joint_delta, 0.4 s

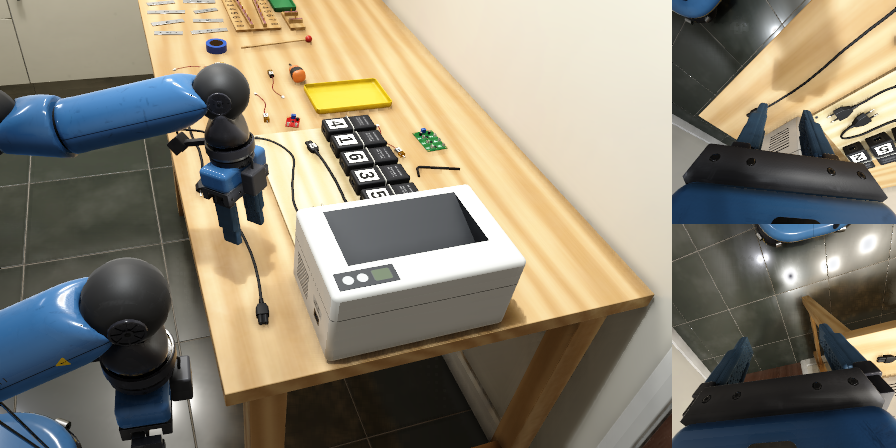R joints -3 7 107 0 -113 3, 465 -198 102, 0 0 -100, 0 100 0, 94. L joints -8 24 82 5 -99 -35, 598 128 106, 10 -10 -99, 70 72 0, 46. Torso joints 725. Camera 534 -569 739, 22 71 -66, 97 -22 8

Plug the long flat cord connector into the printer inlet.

L482509448543553354500
